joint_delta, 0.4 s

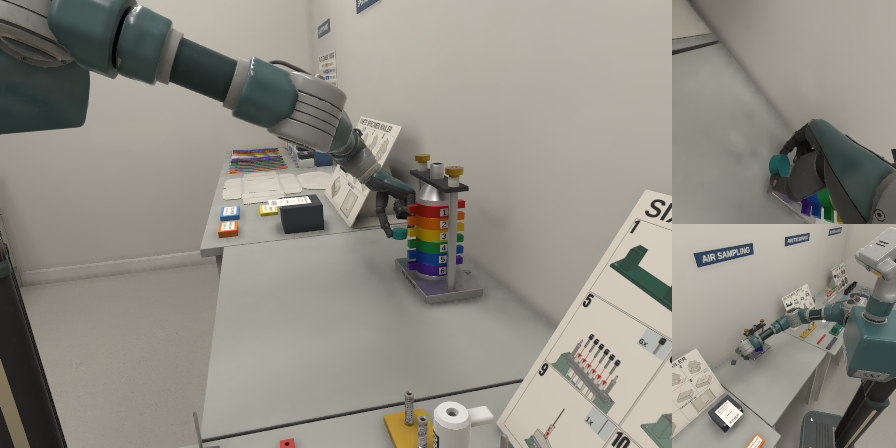R joints 63 23 -86 67 28 -82 74, 647 -171 63, -15 -30 -94, 89 -45 0, 16, tips 15 24 124, 15 67 126, 6 44 70, -10 40 62, -21 39 56. Torso joints 751. Base. Camera -11 -833 388, 56 77 -31, 80 -60 -5

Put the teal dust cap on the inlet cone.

R595540530593567396449485t501513497i501488496m500500495r500500496l500501497 B500500500
